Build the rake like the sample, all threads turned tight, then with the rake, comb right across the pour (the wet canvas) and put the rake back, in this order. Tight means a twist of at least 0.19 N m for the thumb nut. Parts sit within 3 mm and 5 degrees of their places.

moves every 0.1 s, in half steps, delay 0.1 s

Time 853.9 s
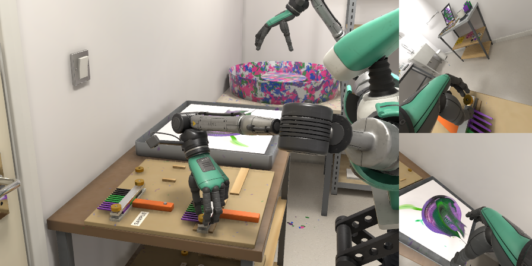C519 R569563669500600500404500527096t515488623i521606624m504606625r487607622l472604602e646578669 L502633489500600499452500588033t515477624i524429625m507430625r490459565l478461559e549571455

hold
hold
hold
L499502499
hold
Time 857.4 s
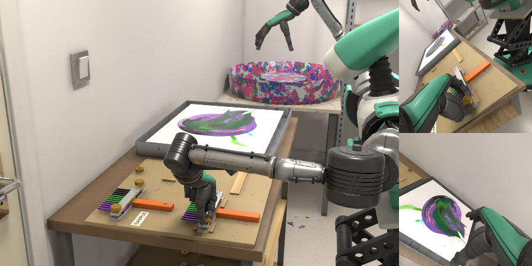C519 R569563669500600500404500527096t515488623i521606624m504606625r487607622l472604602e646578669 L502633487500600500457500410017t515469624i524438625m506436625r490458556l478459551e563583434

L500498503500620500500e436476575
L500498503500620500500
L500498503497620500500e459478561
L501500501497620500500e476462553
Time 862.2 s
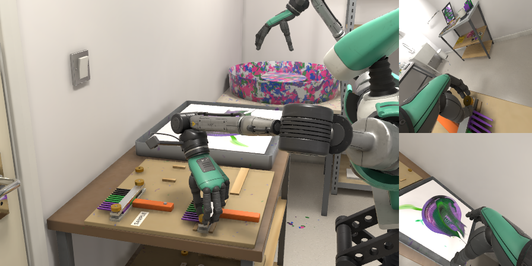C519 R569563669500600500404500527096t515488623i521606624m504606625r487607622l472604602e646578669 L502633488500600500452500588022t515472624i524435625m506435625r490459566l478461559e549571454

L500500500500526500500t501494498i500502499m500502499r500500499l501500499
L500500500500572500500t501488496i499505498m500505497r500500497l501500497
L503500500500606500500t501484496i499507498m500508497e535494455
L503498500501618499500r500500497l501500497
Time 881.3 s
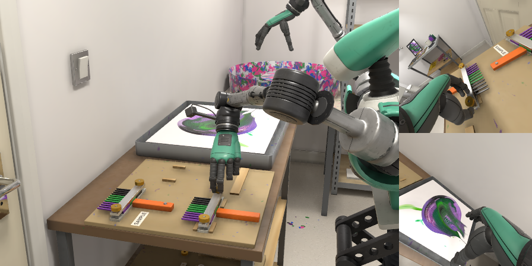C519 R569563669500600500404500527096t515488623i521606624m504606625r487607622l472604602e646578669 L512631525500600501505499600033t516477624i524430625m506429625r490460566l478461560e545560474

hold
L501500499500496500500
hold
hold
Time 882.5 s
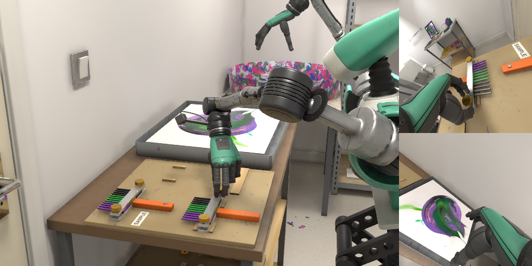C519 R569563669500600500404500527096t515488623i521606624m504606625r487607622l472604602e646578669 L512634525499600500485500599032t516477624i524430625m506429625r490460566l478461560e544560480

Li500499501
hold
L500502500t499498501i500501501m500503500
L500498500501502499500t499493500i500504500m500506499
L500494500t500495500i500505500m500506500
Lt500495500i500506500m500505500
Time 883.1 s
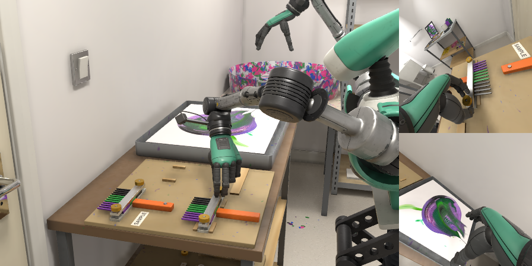C519 R569563669500600500404500527096t515488623i521606624m504606625r487607622l472604602e646578669 L512634525500600500485500599029t515475625i524431626m506432625r490460566l478461560e544560480

Lt500496500i500505500m500504500
Lt501495499i499502499m500502499r500500499
L500498500500508500500t501489496i499503498m500505497r500500497l501499498
L500498500500546500500t501484494i499506497m500507496
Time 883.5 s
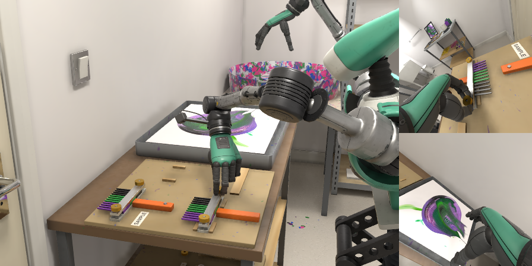C519 R569563669500600500404500527096t515488623i521606624m504606625r487607622l472604602e646578669 L512633525500600500486500599020t515471625i524437625m506435626r490460566l478461560e544560480

L501498499500586500500t501485495i499506498r500500497l501499497e519480465
L503498497500608500500i499507498m500508497r500500497
L503498497500614500500t500486496l500500498e530488430
L503498500501616499500r500500497l500500498e529512411
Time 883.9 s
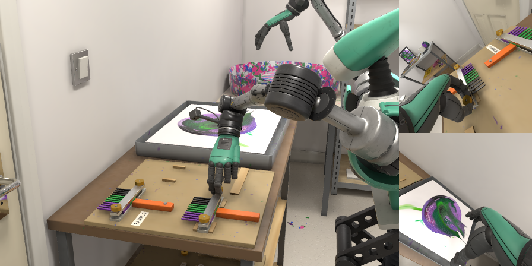C519 R569563669500600500404500527096t515488623i521606624m504606625r487607622l472604602e646578669 L512633525500600500537500593017t516469623i523437624m506436625r490460562l479460556e547557473

L503498500501616499500i499506499l500500498e528548393
L503500500500614500500
L501500499500614500500t499486496r500499497l500499498
L501498499501614499500e556582394
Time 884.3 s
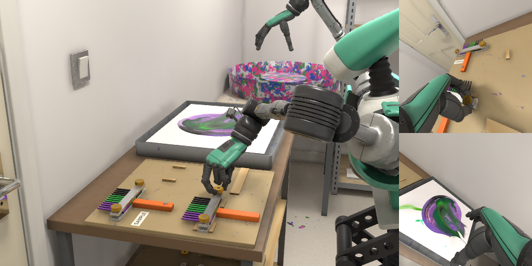C519 R569563669500600500404500527096t515488623i521606624m504606625r487607622l472604602e646578669 L512633525501600500594499535017t516469624i523437625m507436625r490460560l479460554e553564452

L501498499503614500500
L500500497503608500500r500499498l500499498
L500498497503602500500
L500500497501598499500
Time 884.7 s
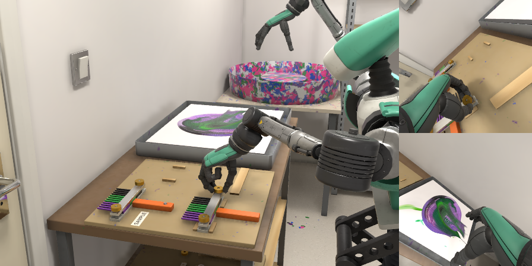C519 R569563669500600500404500527096t515488623i521606624m504606625r487607622l472604602e646578669 L512633525500600499590499456017t516469624i523437625m507436625r490459557l478459552e564579434

L499500499501594499500r500498499
L499500499501594499500
L499498499501596499500
Re500498500 L499498499501602499500e455510532
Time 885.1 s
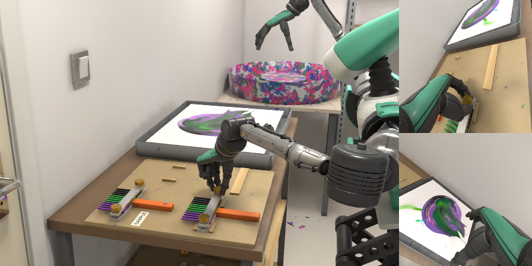C519 R569563669500600500404500527096t515488623i521606624m504606625r487607622l472604602e646578669 L512633525500600499541499409017t516469624i523437625m507436625r490457556l478458551e566584432

L499498499502608496500
L499500501502614496500
L499500501500616497500e432494574
L500500503500616500500
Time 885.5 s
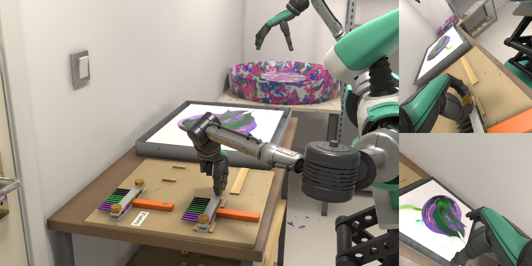C519 R569563669500600500404500527096t515488623i521606624m504606625r487607622l472604602e646578669 L512633524500600499465499406017t516469624i523437625m507436625r490457555l478458551e555585441

L500498503500616500500t498486495e442494586
L500498503499616499500e450482592
L500498500499614499500
L501500501497614500500e469488580
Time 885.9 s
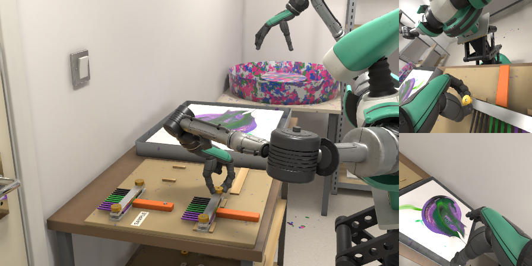C519 R569563669500600500404500527096t515488623i521606624m504606625r487607622l472604602e646578669 L512633525500600501407500463017t515469624i523437625m507436625r490457555l478458551e543583458

L500500503497616500500e480474572
L499498501497616500500e490458562
L500498500499616501500e499446551
L501498499499608501500e505450531
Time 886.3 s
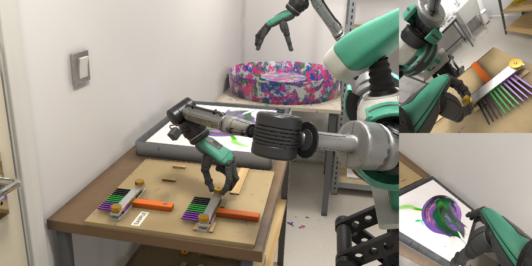C519 R569563669500600500404500527096t515488623i521606624m504606625r487607622l472604602e646578669 L512634525500600501410500544017t514469624i523438625m507436625r490457555l478458551e539578473

L501498499497568500500
L501500499497526500500
hold
hold
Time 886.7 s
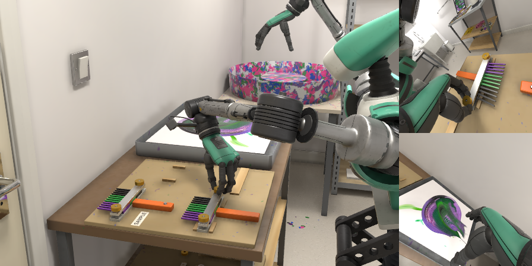C519 R569563669500600500404500527096t515488623i521606624m504606625r487607622l472604602e646578669 L512633525500600500443500582017t514470624i523438625m507436625r490457555l478458551e539572477

L501498499t500488497i500503499m499505498
L501498499500494500500t500496499i500501500m500502500
L501496499500454500500t500501500i500499500m500499500e500500497
L503494497501408501500t500501500i500498500
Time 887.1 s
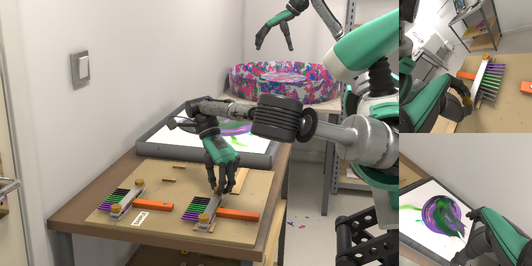C519 R569563669500600500404500527096t515488623i521606624m504606625r487607622l472604602e646578669 L512633525500600500442500581018t514470624i524438625m506436625r490457555l478458551e539572477

L503492497500386503500t500501500i500498500m500498500e506506466
L503490497500382500500t500502500i500498500m500498500e509504455
L501488499500380500500t501504500i500495500m500495500r500501501l500501501e517502437
L501492499501380501500t501504500i500494500r500501502e527508421
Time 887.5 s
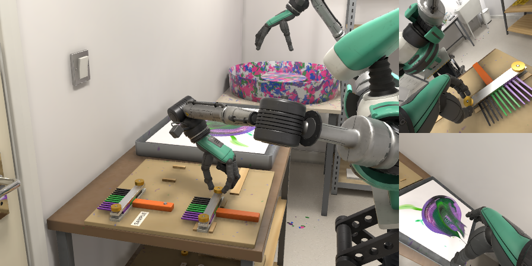C519 R569563669500600500404500527096t515488623i521606624m504606625r487607622l472604602e646578669 L512632525499600499402499521024t514473624i524436625m506434625r490457555l478458551e540573472

L501494499501382501500t501503500m500497500r500502506l501502505e536518407
L503496497503382500500r500501504l501501503
L501500499503380500500r500502507l501501503
L500496500501380501500l500501504e567506411
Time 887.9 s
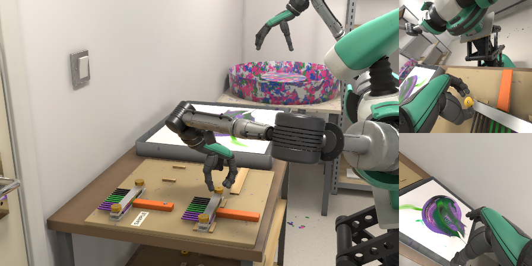C519 R569563669500600500404500527096t515488623i521606624m504606625r487607622l472604602e646578669 L513631525500600499420499440032t515477624i524430625m506430625r490459560l478460555e547576454

L503498500501382501500r500501504
L504498502501384501500l500500503
L503498503501392501500r500500501e561502448
L500498503501404501500
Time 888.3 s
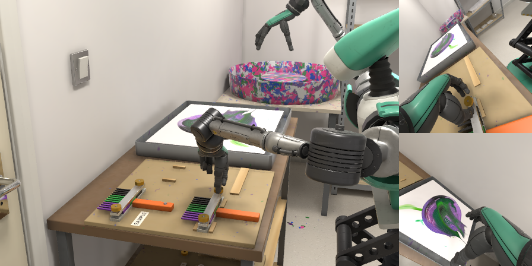C519 R569563669500600500404500527096t515488623i521606624m504606625r487607622l472604602e646578669 L513631525501600499493499400032t515477624i524430625m506430625r490460565l478461559e561578437

L500498503501410501500e530516474
L501500501500410500500e513526485
L501498501499408501500
L500498500499402501500e483502511
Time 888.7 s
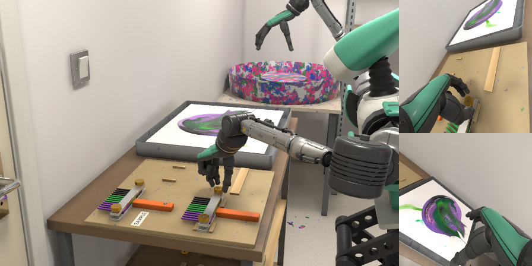C519 R569563669500600500404500527096t515488623i521606624m504606625r487607622l472604602e646578669 L513631525501600500557499418032t515477624i524430625m506430625r490460566l478461559e567580431

L499498501499396501500e461498529
L497500503499390501500
L497498503499384501500
L499500501499382501500e430448592
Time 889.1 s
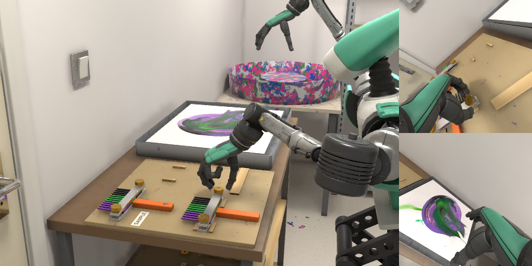C519 R569563669500600500404500527096t515488623i521606624m504606625r487607622l472604602e646578669 L512630525501600500598499478032t515477624i524430625m506430625r490460566l478461559e561579437

L500500500497380500500e437440605
L499498499497380500500
L500500500497380500500e457460605
L500504500497380497500e474450606
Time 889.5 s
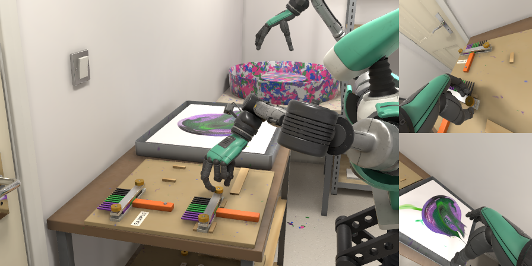C519 R569563669500600500404500527096t515488623i521606624m504606625r487607622l472604602e646578669 L512630526500600502581499559032t515477624i524430625m506430625r490460566l478461559e548569456

L500506500497380500500e487448599
L501506499497394500500e491470575
L501506499499414499500e495482558
L501508499500426500500e502478548
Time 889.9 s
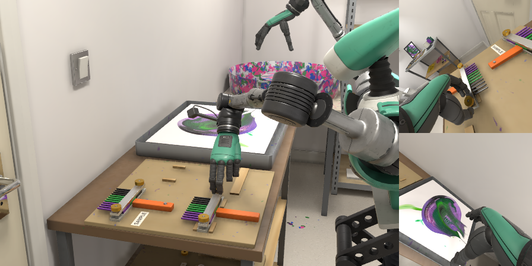C519 R569563669500600500404500527096t515488623i521606624m504606625r487607622l472604602e646578669 L512632526499600500511500599032t515477624i524430625m506430625r490460566l478461559e544561475

L500504500500438500500e520452558
L500500500500464500500e520458544
hold
hold
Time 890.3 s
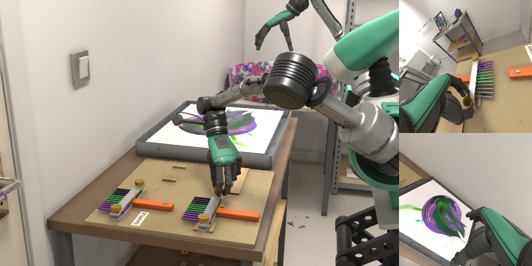C519 R569563669500600500404500527096t515488623i521606624m504606625r487607622l472604602e646578669 L512633526500600500468500595032t515477624i524430625m506430625r490460566l478461559e547554486

hold
L499500499
Lt500499500m500501500
Lt500496500i500504500m500504500
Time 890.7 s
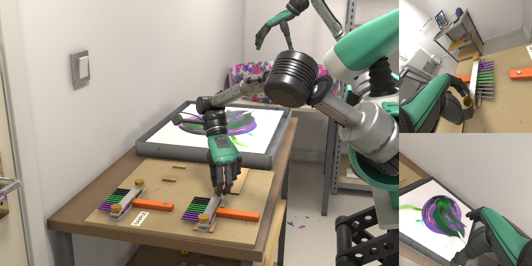C519 R569563669500600500404500527096t515488623i521606624m504606625r487607622l472604602e646578669 L512633526500600500468500595032t515477624i524430625m506430625r490460566l478461559e547553486

L499500501
Lt500496500i500504500m500504500
Lt500496500i500504500m500505500
Li500504500
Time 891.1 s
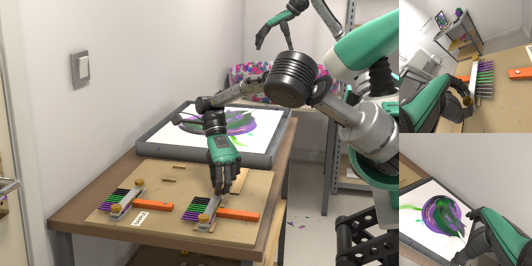C519 R569563669500600500404500527096t515488623i521606624m504606625r487607622l472604602e646578669 L512633526500600500468500595025t515473624i524434625m506434625r490460566l478461559e547553486

L503498500500502500500t500496500i500504500m500499500
L501500501500534500500t500496499i500501500m500502499
L500500500501580499500t501490497i499503499m499505498r500499498l501500498e516480479
L501500499501610499500t501489497i499504498m499506498r500500497e517488451
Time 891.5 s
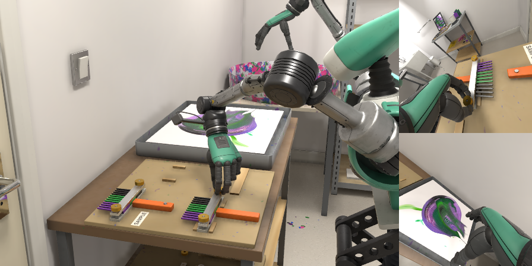C519 R569563669500600500404500527096t515488623i521606624m504606625r487607622l472604602e646578669 L512633526500600500477500597021t515471624i524436626m507435625r490460566l478461559e547553486

L501498499500618500500t501489497i499505498m500506498l501500497e506516419
L501500499500618500500t500488496i499506498m500506498r500500497e502540398
L501500499500618500500t499486496i499507498m500506498r500500497l500500498e511548387
L504500499500618500500l500500498e521562380
